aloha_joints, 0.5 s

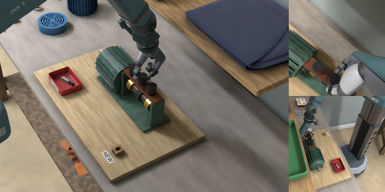R joints 2 66 79 19 16, 656 2 1020, -33 18 -93, 89 -25 -37, 22, tips 15 21 125, 15 72 125, 6 44 65. Torso joints 937. Camera -200 -739 1979, 56 48 -68, 67 -74 3
[0.037, 1.154, 1.381, 0.329, 0.278, 0.23, 0.015, 0.021, 0.125, 0.015, 0.072, 0.125, 0.006, 0.044, 0.065, 0.937]

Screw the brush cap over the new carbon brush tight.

[-0.015, 1.155, 1.370, 0.314, -0.538, 0.24, 0.015, 0.021, 0.125, 0.015, 0.073, 0.126, 0.006, 0.043, 0.073, 0.937]
